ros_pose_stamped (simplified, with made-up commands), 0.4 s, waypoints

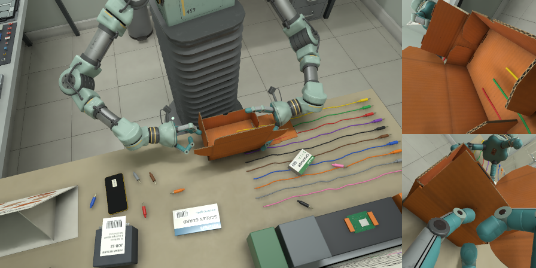R 461 -178 106, 15 93 -34, 95 -4 32, 9, tips 0 0 147, 16 9 108, -17 10 109. L 495 22 87, -16 -95 -27, -83 28 -48, 142, tips 0 101 134, 84 -48 137, -90 -51 133. Base. Camera 926 -297 944, -47 13 -87, 38 92 -7
right_pose: {position: {x: 0.4606, y: -0.1781, z: 0.1063}, orientation: {x: -0.521, y: -0.631, z: -0.496, w: 0.291}}
right_gripper: {position: 0.0094}
right_thumb: {thumb_x: 0.0000, thumb_y: 0.0002, thumb_z: 0.1467}
right_index: {index_x: 0.0161, index_y: 0.0091, index_z: 0.1080}
right_middle: {middle_x: -0.0168, middle_y: 0.0096, middle_z: 0.1086}
left_pose: {position: {x: 0.4951, y: 0.0218, z: 0.0867}, orientation: {x: 0.340, y: -0.722, z: 0.495, w: 0.344}}
left_gripper: {position: 0.1421}
left_thumb: {thumb_x: 0.0000, thumb_y: 0.1006, thumb_z: 0.1343}
left_index: {index_x: 0.0835, index_y: -0.0483, index_z: 0.1373}
left_middle: {middle_x: -0.0896, middle_y: -0.0512, middle_z: 0.1329}
base: {forward: 0.0000, left: 0.0000, turn_left: 0.000}

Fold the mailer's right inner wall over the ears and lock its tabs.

right_pose: {position: {x: 0.4606, y: -0.1777, z: 0.1062}, orientation: {x: -0.522, y: -0.631, z: -0.495, w: 0.291}}
right_gripper: {position: 0.0092}
right_thumb: {thumb_x: 0.0000, thumb_y: 0.0002, thumb_z: 0.1471}
right_index: {index_x: 0.0160, index_y: 0.0091, index_z: 0.1078}
right_middle: {middle_x: -0.0168, middle_y: 0.0095, middle_z: 0.1087}
left_pose: {position: {x: 0.4949, y: 0.0214, z: 0.0868}, orientation: {x: 0.340, y: -0.721, z: 0.496, w: 0.345}}
left_thumb: {thumb_x: 0.0000, thumb_y: 0.0846, thumb_z: 0.1423}
left_index: {index_x: 0.0604, index_y: -0.0343, index_z: 0.1473}
left_middle: {middle_x: -0.0703, middle_y: -0.0401, middle_z: 0.1441}
base: {forward: 0.0000, left: 0.0001, turn_left: 0.000}
